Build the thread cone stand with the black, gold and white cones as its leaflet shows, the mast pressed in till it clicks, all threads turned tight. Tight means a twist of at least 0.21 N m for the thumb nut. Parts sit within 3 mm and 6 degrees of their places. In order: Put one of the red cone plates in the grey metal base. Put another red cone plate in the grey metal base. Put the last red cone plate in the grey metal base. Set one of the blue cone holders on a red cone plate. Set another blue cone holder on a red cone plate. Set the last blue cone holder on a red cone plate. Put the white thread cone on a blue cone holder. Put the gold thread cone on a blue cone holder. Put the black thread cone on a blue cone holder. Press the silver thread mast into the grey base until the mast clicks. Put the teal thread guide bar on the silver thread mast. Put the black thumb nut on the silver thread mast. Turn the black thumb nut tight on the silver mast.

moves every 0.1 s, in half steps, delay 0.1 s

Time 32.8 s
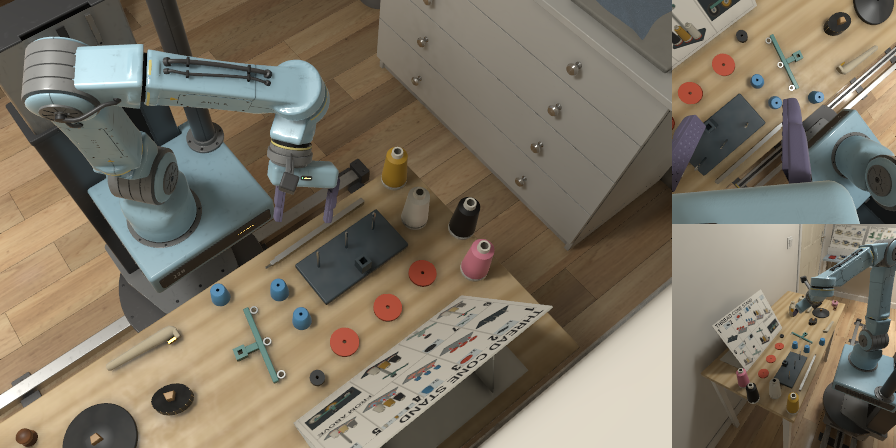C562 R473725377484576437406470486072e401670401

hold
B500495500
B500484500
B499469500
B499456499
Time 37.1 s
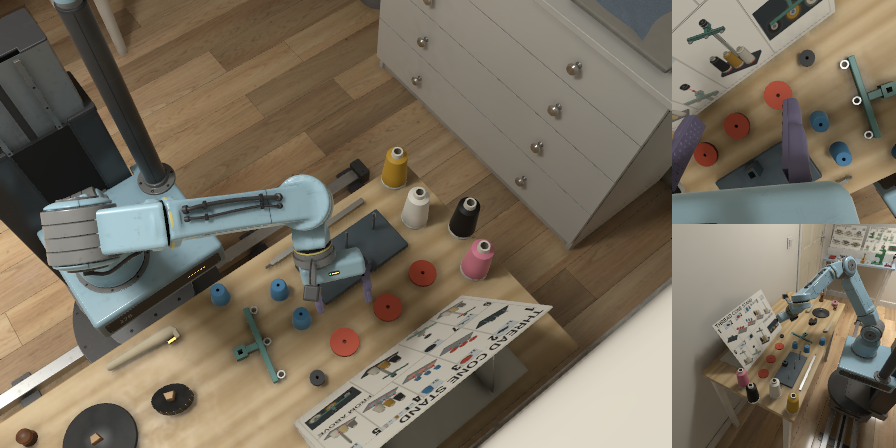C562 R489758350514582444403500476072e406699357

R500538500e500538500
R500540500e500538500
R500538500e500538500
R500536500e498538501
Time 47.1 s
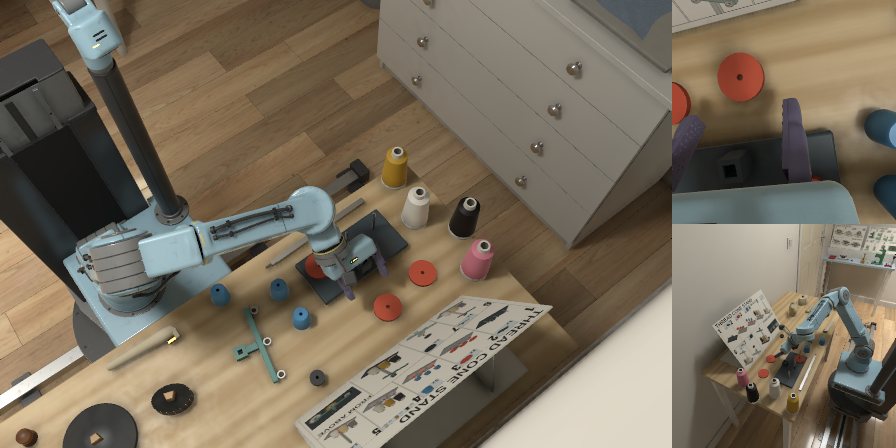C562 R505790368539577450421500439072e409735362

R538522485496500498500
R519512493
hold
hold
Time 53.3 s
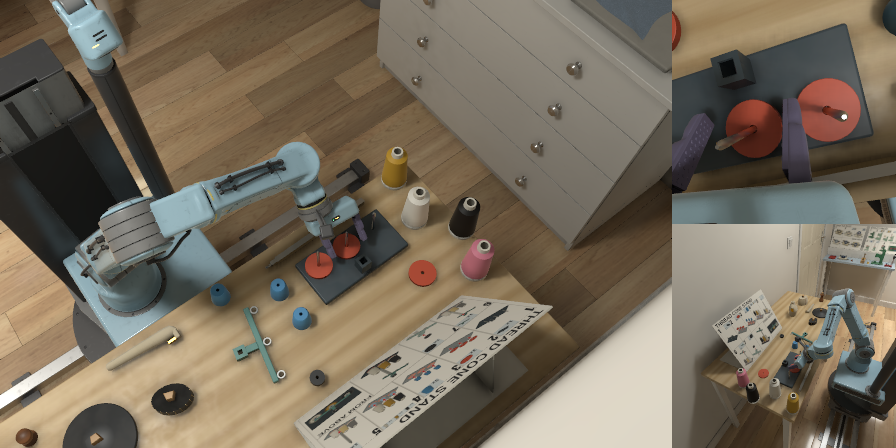C562 R495793392536576445416500446064e413732375

R568452454499496498500e523516492
R582462462497494499500e543524497
R587472469497494499500e553530502
R594488476499494498500e565540506
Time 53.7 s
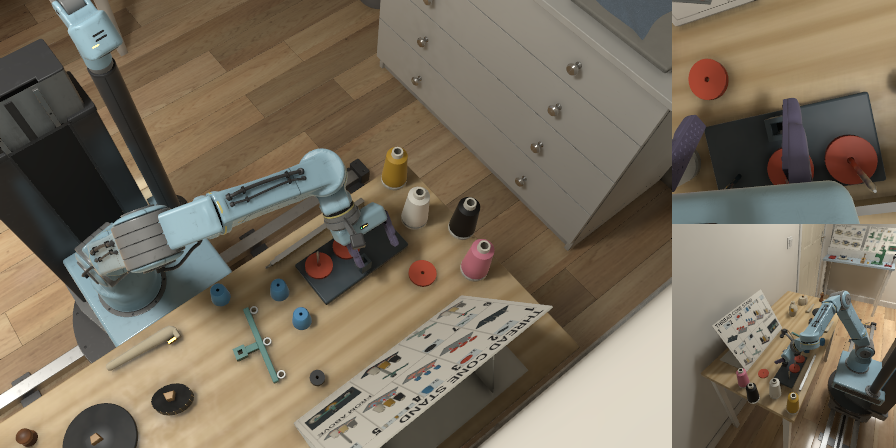C562 R510783383538575446418500443072e417735373

R591506487499494498500e571548507
R576532504
R557554516496496498500
R532552520
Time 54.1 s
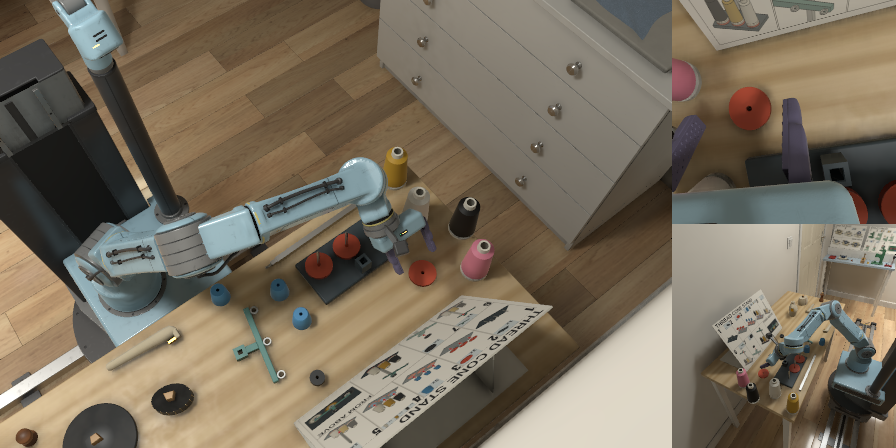C562 R528787381540575447420500440072e432744375

R512540519499496498500
R503522512
hold
hold
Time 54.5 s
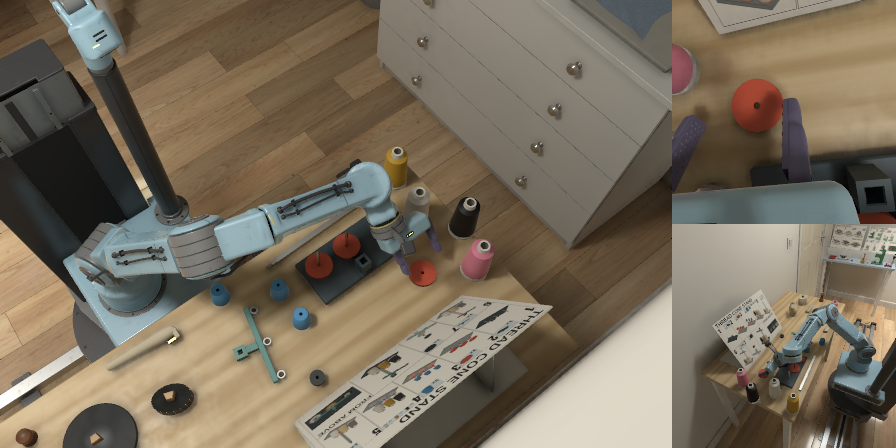C562 R531794384541574447421500438072e436748376

hold
R507516493
R513532487
R511540488e516524485
R506538494
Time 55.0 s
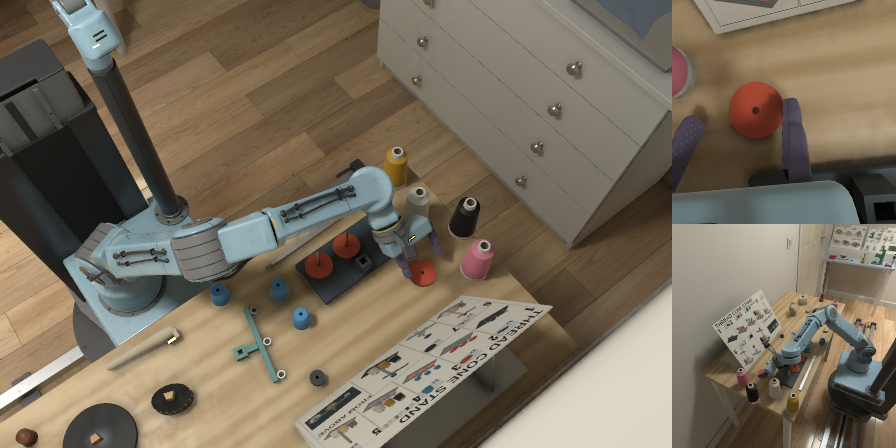C562 R532798383541574447421500438072e438750375

R506532498
R506516501
R502508503
hold
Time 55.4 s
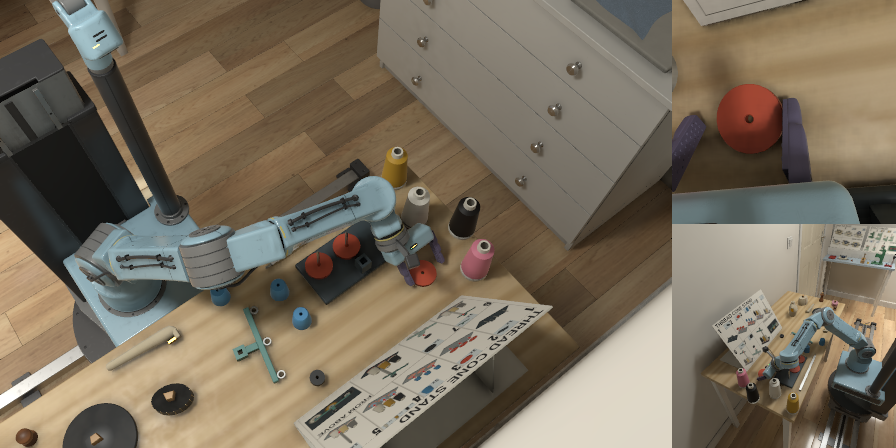C562 R534804382542574447421500438072e440754373

R500500500
R500500500500500500460
R500500500500500500460
R500500500500500500460
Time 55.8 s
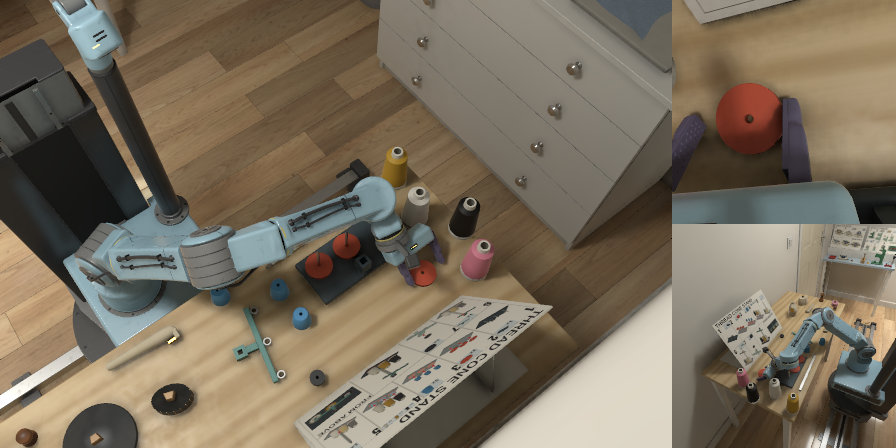C562 R534804383542574447421500438070e440754373

R500500500500500500460
R500500500500500500490
R500500500500500500490
R500496500500500500490
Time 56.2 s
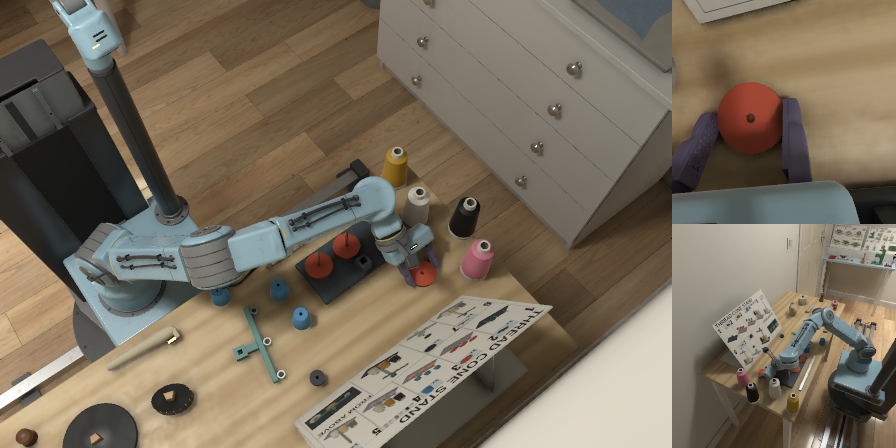C562 R534804383542574447421500438056e440754373

R500480500500502500500
R497460502
R489438509500504500500
R481424519500504500500e481470522
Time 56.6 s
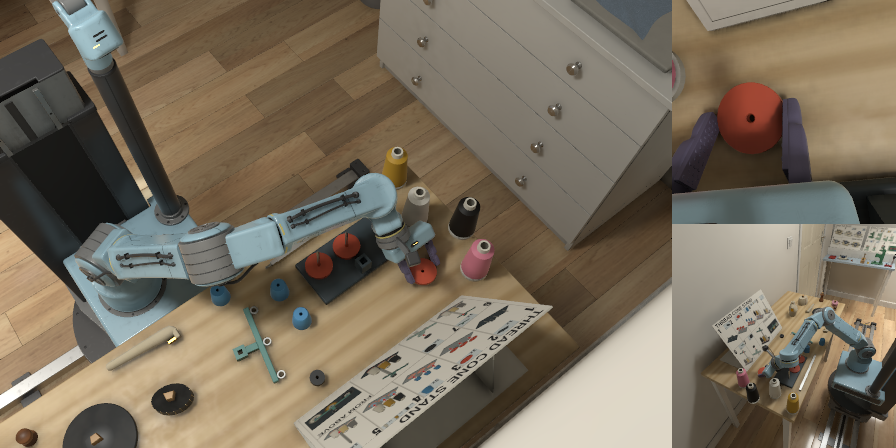C562 R534800383541574447421500439056e439752375

R466424533500506500500
R452432544500506500500
R444448557500506500500
R436462564500506500500e464462530
